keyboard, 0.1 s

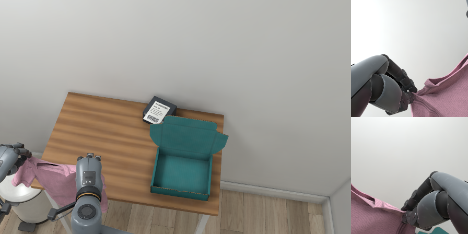R -194 945 492, -11 80 59, -1 -59 80, 0, tips 16 39 124, 24 50 125, 6 51 126, -13 47 121. L -382 950 514, 18 81 56, -24 59 -77, 0, tips 14 -47 120, 24 -56 125, 6 -53 124, -13 -48 121. Base. Camera 1323, 6 81 59, 100 -8 0

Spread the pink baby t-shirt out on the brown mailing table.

B 1 0 0.0
